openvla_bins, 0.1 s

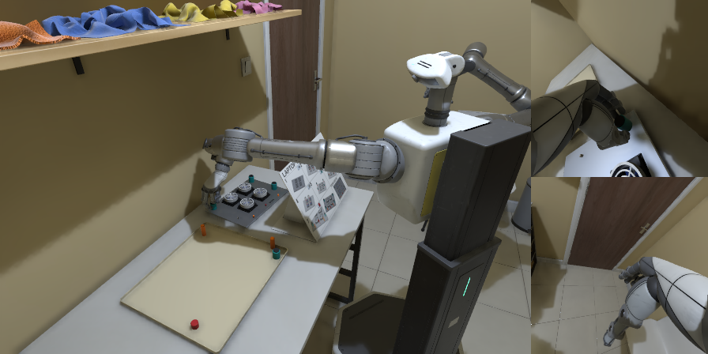R 803 -368 1503, 5 87 49, -46 -42 79, 104, tips 9 -10 133, 25 112 135, 7 113 135, -11 113 131. L -227 113 1399, 4 87 49, 59 -42 69, 32, tips 15 -26 134, 26 -75 135, 6 -75 135, -11 -44 71. Base. Camera 819, -5 -87 -49

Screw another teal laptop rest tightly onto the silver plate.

128 128 128 128 128 128 255 128 128 128 128 128 128 128 128 128 128 128 128 128 128 128 128 128 128 53 128 125 128 128 128 128 128 128 128 128 128 128 128 128 128
